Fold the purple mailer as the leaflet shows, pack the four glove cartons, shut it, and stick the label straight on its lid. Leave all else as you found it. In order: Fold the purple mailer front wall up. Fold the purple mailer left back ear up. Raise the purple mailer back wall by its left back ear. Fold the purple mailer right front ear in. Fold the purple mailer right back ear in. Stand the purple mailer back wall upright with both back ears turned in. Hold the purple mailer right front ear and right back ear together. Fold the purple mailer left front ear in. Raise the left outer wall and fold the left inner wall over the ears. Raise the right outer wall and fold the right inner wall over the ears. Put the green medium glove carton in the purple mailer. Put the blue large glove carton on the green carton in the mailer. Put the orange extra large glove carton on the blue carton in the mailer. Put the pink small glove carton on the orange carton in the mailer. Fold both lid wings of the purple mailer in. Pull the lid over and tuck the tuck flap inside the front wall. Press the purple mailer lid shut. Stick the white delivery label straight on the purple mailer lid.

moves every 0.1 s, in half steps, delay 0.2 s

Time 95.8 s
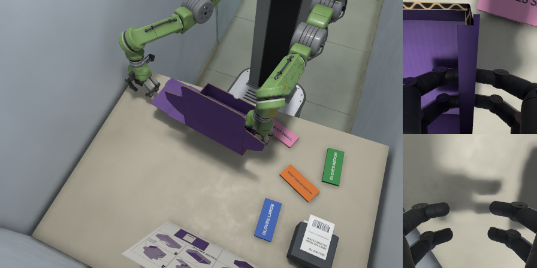C562 R422763441496598483586495448044t518470630i518530630m482530631r482470630e483711503 L528750378487599503584513448004t518510629i518490630m482490630r482510630e576700442

R540498477497498495500 L499514503498500497500
R533494481495498492500 L498532504494500490500
R526492486494498490500e500504496 L496548505490500485500e493510504
R525492487494498490500 L494554506487500480500
R525490484494498490500 L494554506485500476500
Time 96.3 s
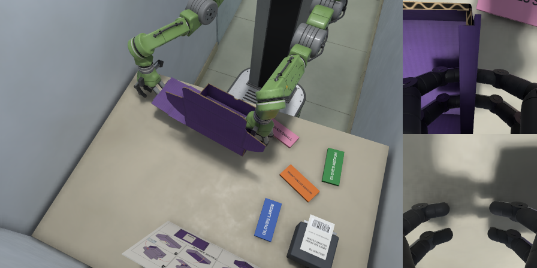C562 R432765435499598480586490449044t518470630i518530630m482530631r482470630e486712502 L528753378489599503585511448004t518510629i518490630m482490630r482510630e576701442

R529486482494498490500 L494546506483500477500
R533480481494498490500 L496536505485500481500
R543470478495498492500 L499520503
R548462472496498493500 Le492520498
R552464470496498493500 L502504503499500498500e496516498
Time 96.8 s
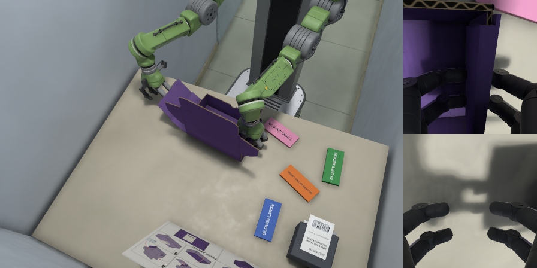C562 R439762430509596475585479452044t518470630i518530630m482530631r482470630e487712502 L527767379508599491585488448005t518511630i518490629m482490629r482511630e571705445

R555470467496498493500 Le496512498
R557478466496498493500m500501500 Li500521486m500521486r500477483
R559484465495498492500
R559490465495498492500
R553492469495498492500
